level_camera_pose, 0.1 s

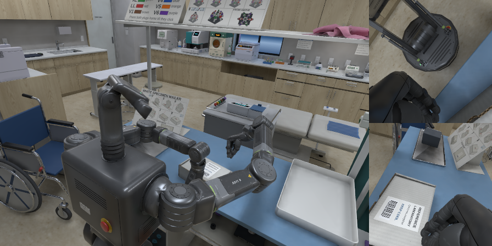R 256 616 885, -22 94 -27, -65 7 76, 0, tips 15 41 124, 21 51 126, 4 50 124, -12 51 122, -27 53 109. L 97 724 774, 44 81 39, 60 -59 54, 0, tips 14 -42 124, 21 -51 126, 4 -51 125, -13 -51 122, -28 -53 109. Base. Camera 788, 2 45 89, 100 -4 0
R564654471478594473435507576000t500500500i500500500m500500500r500500500l500500500 L524681444544581539560441554000t500500500i500500500m500500500r500500500l500500500 B500500500

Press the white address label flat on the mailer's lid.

R562655471482595474434507575000t501503499i499497499 L513674452544581539560441554000t501498499i500503499
